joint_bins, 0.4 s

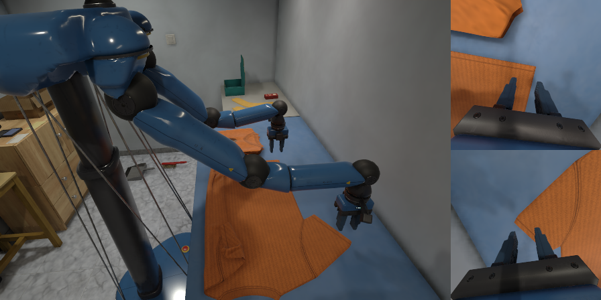R joints 14 44 49 0 -92 -92, 659 -360 868, 0 0 -100, -98 21 0, 37. L joints -7 36 63 0 -99 -95, 638 147 869, 0 0 -100, 98 -21 0, 39. Torso joints 689. Base. Camera 169 -780 1528, 18 82 -54, 97 -25 -6

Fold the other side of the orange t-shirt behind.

128 128 127 128 128 128 99 128 129 127 128 129 128 106 98 128 128 128
